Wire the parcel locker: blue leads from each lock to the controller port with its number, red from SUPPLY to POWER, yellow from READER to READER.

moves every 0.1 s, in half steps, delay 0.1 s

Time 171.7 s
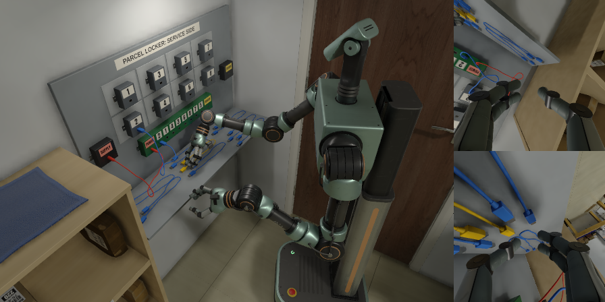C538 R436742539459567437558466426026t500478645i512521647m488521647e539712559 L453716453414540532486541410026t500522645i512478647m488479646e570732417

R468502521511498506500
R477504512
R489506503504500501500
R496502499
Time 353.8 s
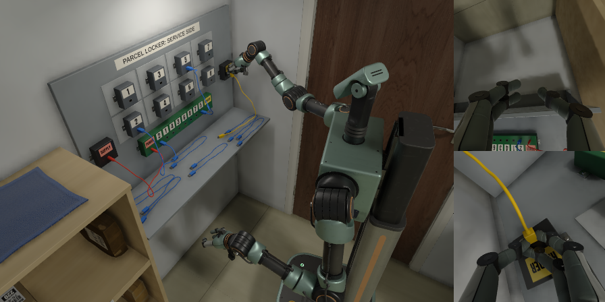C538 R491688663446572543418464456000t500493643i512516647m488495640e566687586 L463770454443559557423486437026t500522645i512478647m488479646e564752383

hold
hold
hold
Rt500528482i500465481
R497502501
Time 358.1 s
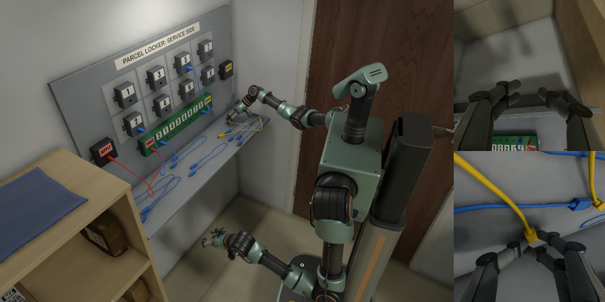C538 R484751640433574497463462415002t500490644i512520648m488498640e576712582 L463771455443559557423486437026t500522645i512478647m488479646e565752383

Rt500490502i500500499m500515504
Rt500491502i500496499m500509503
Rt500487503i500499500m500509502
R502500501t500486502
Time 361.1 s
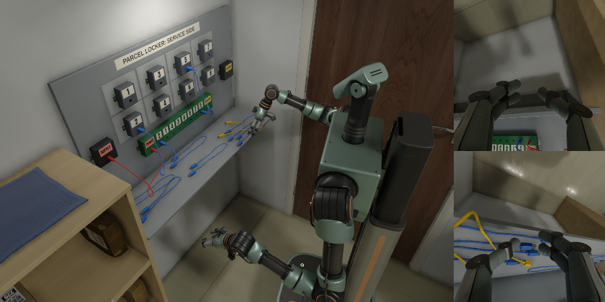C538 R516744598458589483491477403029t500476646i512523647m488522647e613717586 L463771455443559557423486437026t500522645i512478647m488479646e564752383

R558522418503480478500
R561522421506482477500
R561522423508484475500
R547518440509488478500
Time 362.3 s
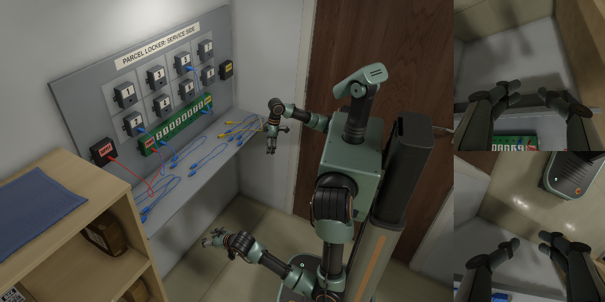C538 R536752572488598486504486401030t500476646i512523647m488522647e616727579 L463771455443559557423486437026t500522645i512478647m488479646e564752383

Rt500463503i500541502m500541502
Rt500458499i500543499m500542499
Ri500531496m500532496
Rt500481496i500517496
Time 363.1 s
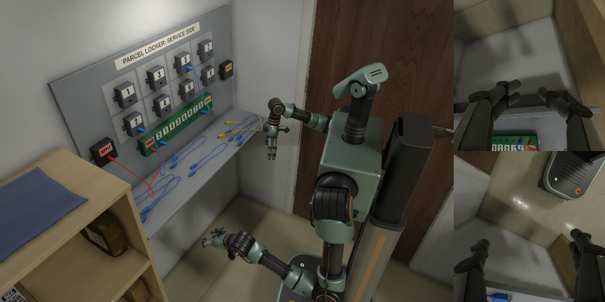C538 R536752572488598486504486401126t500425646i512574647m488574647e616727579 L463771455443559557423486437026t500522645i512478647m488479646e564752383

R503476499e498480499 L501476498e500478500
R501460498e498464499 L501460498e499464502
R501450498e497456501 L503450499e497456501
R501444498e495452503 L503444499e496454499
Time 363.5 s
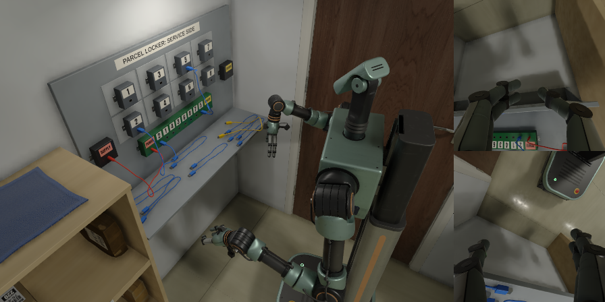C538 R536747572488598486504486401126t500425645i512574647m488574647e615723579 L463765454443559557423486437026t500522645i512478647m488479646e564748383

R503446499e497454503 L501446498e496456499
R503450499e497456501 L500450500e497456501
R503456499e498458499 L500456500e499458502
R501458498e499460497 L503460499e501458503
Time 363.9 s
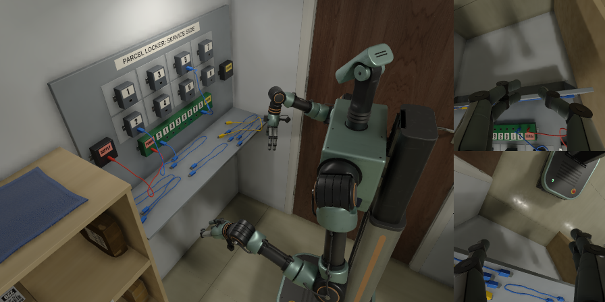C538 R536736572488598486504486401126t500425645i512574647m488574647e615713579 L463754455443559557423486437026t500522645i512478647m488479646e564738383

R501456498e499458497 L503456499e500456500
R501454498e498458499 L503456499e500456500
R503458499e501458498 L501458498e500458500
R503460499e501460498 L501460498e501458503
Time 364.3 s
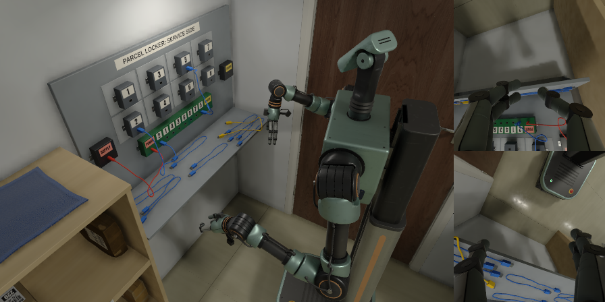C538 R536727572488598486504486401126t500425645i512574647m488574647e615704579 L463746455443559557423486437026t500522645i512478647m488479646e564730383

R503470499e502466494 L501470498e503458503
R501482498e500480494 L503482499e503474503
hold
hold
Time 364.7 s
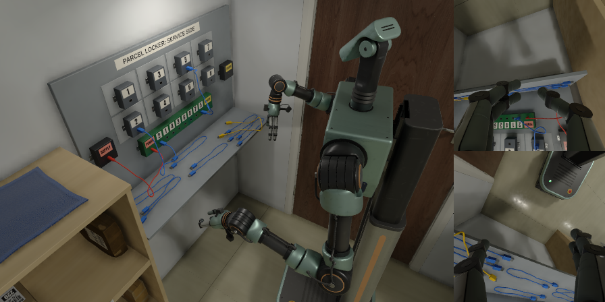C538 R536723572488598486504486401126t500425645i512574647m488574647e615697579 L463741455443559557423486437026t500522645i512478647m488479646e564722383

hold
hold
L501498498
B507502500
B520507500
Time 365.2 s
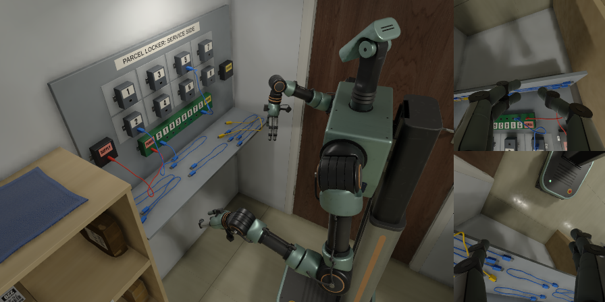C538 R536723572488598486504486401126t500425645i512574647m488574647e615697579 L463741455443559557423486437026t500522645i512478647m488479646e565722383

B535512500
B546516500
B550517500
B548517500
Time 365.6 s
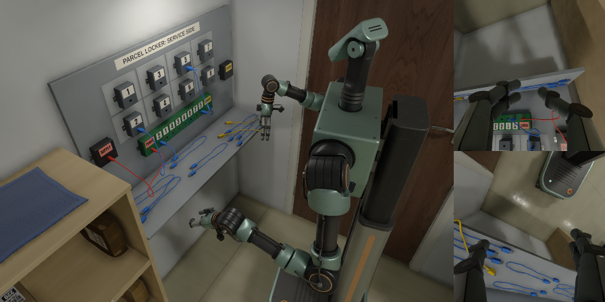C538 R524722573488598486504486401126t500425645i512574647m488574647e603697579 L451741455443559557423486437026t500522645i512478647m488479646e552722384

B538513500
B521507500
hold
hold
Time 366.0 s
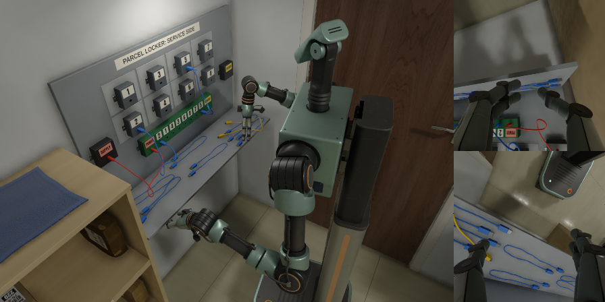C538 R504723573489598486504486401126t500425645i512574647m488574647e586697580 L432742456443559557423487437026t500522645i512478647m488479646e535722384

hold
hold
hold
hold
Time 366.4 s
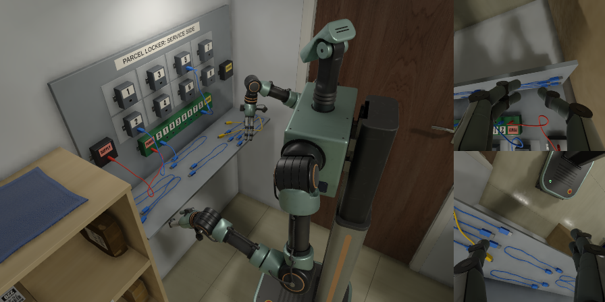C538 R508722574488598486504486401126t500425645i512574647m488574647e587697580 L435740456443559557423486437026t500522645i512478647m488479646e536722385

hold
hold
hold
hold
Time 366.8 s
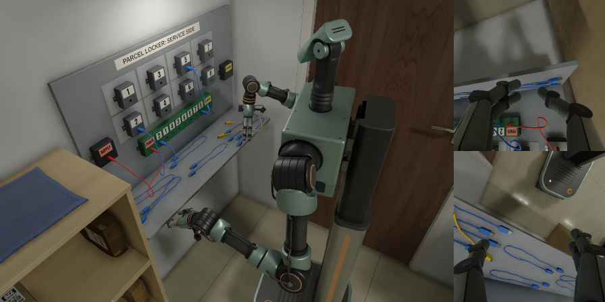C538 R506723574488598486504486401126t500425645i512574647m488574647e586697580 L434741456443559557423486437026t500522645i512478647m488479646e535722385

R505506510498496499500t500505500i500496500m500496500
R514514521494492500500t500512500i500488500m500488500
R522520535492488499500t500512500
R528524543490488497500t500510500i500489500m500490499
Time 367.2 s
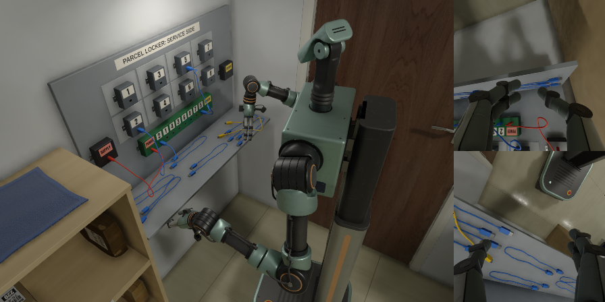C538 R507724575489598484507484401122t500430646i512569647m488569648e589694582 L433741456443559557423486437026t500522645i512478647m488479646e535722385

R531526546492490493500t500507500i500489500m500491499
R531526546494494492500t500505500i500489500m500490500
R529524547497496489500t500505500i500489500m500489500
R526524549499500485500t500506500i500489500m500488500
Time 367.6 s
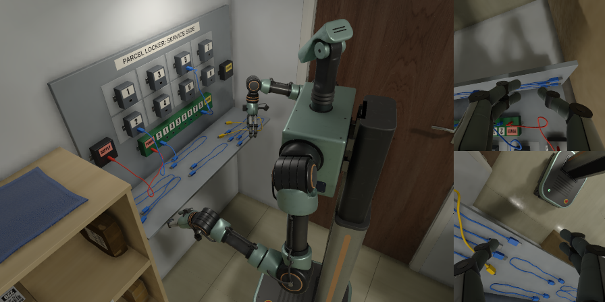C538 R514730585494597477513478403097t500441646i512555647m488556647e595686586 L434741456443559557423486437026t500522645i512478647m488479646e535722385

R517526550499502485500t500507500i500489496m500489497
R507524551500504487500t500508500i500489492m500489492
R492522550502506492500t500508500i500488486m500488486
R480518548503506497500t500508497i500489487m500488487
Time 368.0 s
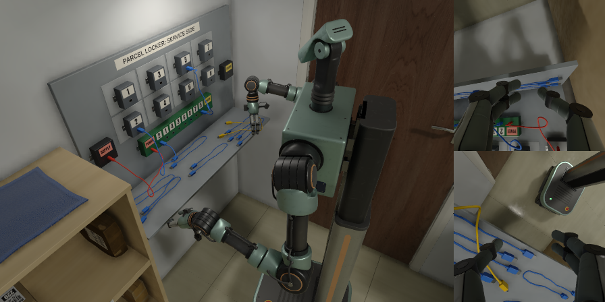C538 R517735595503597475510475404076t500449646i512541644m488542644e590690585 L434741456443559557423486437026t500522645i512478647m488479646e535722385

R472512548504506501500t500509493i500489491m500489491
R466510546504506506500t500509490i500490496m500489496
R464508545507504511500t500511487i500492499
R464506547507504511500t500511489
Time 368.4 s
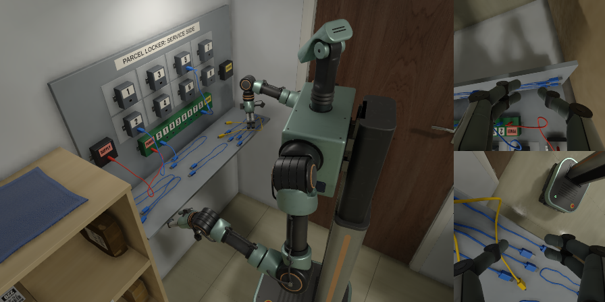C538 R512739606502597477505477403051t500460640i512528631m488528631e580695583 L434741456443559557423486437026t500522645i512478647m488479646e535722385

R464504547509502511500t500509493
R462504546508502513500t500507498
R464502545508502513500t500505500
R466502546508502513500t500502501
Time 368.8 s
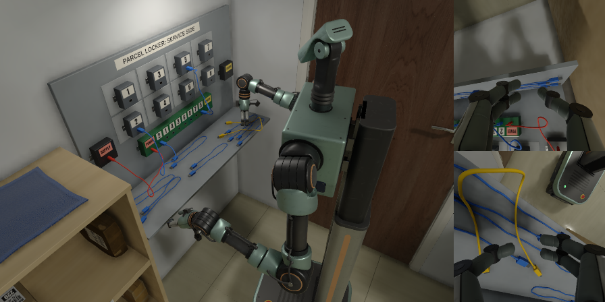C538 R504741616494598481505482402035t500471629i512523631m488523631e573695582 L434741456443559557423486437026t500522645i512478647m488479646e535722385

R466502548510502514500t500503500
R466502548512502514500
R469502543511502512500
R473504538510500509500
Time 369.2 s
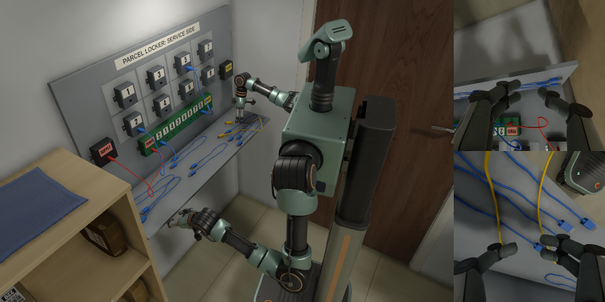C538 R496742626484598488505488401031t500475630i512523631m488523631e566694583 L434741456443559557423486437026t500522645i512478647m488479646e535722385

R476504534510500509500
R477504531510500509500
R481506525508500507500
R483508520507500504500
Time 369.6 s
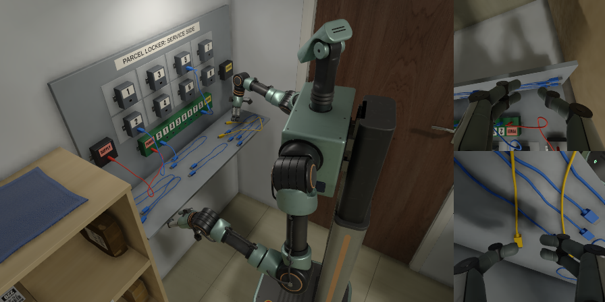C538 R491743634478597494506495400030t500476630i512523631m488523631e561692583 L434741456443559557423486437026t500522645i512478647m488479646e535722385

R487508515505500504500
R491508510505500504500
R492508506
R493508502
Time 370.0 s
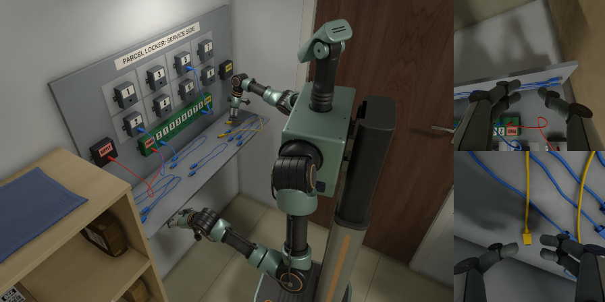C538 R488745638475597497506499400030t500476630i512523631m488523631e558691582 L434741456443559557423486437026t500522645i512478647m488479646e535722385

R495506503502500501500
R497504501
hold
R501498498
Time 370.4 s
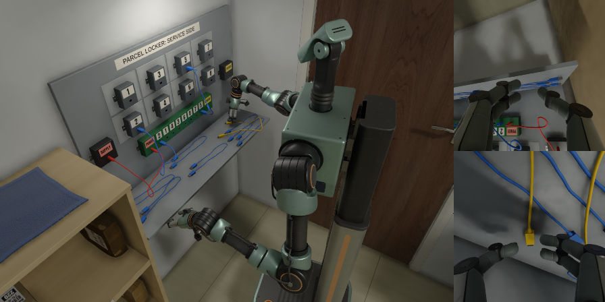C538 R486747639475597498506500400030t500476630i512523631m488523631e556691582 L434741456443559557423486437026t500522645i512478647m488479646e535722385

hold
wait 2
R503514499501500490500
R503530497502500482500
R502532494501500484500t500503498i500497498m500497498
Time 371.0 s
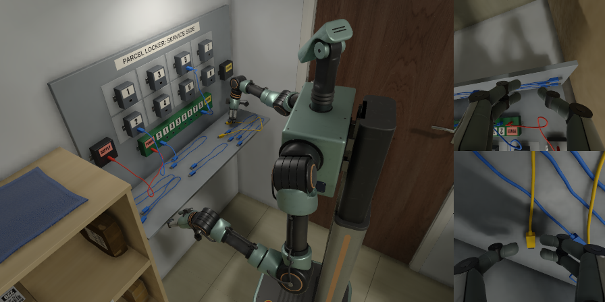C538 R487750639479598498506500400030t500476630i512523631m488523631e554691581 L434741456443559557423486437026t500522645i512478647m488479646e535722385

R501526496t500503500i500496500m500496500
R503516499t500504500i500496500m500495500
R503508499t500500501i500499500m500500501
Rt500507496i500494497m500494497
